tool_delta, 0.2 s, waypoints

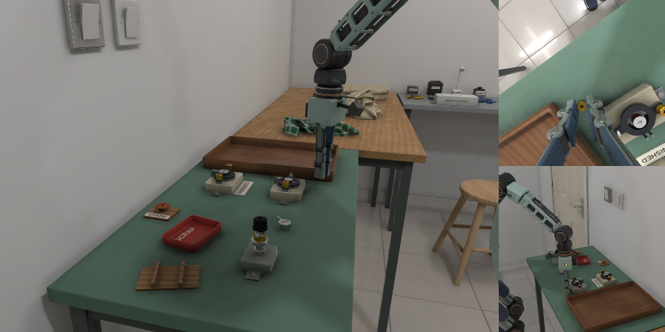R 187 336 922, -1 100 0, -57 -1 -82, 15. Camera 388, 0 34 94, 100 -1 0

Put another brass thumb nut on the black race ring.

R492506487500500463494
